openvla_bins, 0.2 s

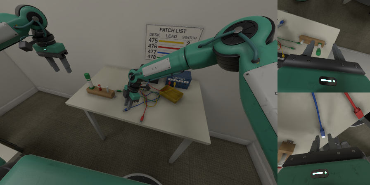R -70 83 626, -30 80 51, 50 59 -64, 27. L -376 -113 506, 1 72 69, -98 -13 15, 59. Camera 531, 0 -72 -69

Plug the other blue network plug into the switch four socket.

127 135 136 129 128 128 61 128 128 128 128 128 128 137
